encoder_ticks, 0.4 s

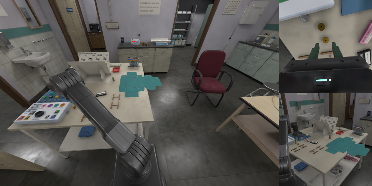R joints -52 64 42 0 75 -30, 539 511 69, 0 -1 -100, 99 -13 0, 40. Torso joints 443. Base. Head -4 40. Camera -83 -2 674, 76 -5 -65, -7 -100 0
1454,2771,2527,2047,2896,1703,40,443,0,0,2048,2003,2504

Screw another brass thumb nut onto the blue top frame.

1456,2777,2536,2048,2877,1698,40,443,0,0,2048,2004,2504
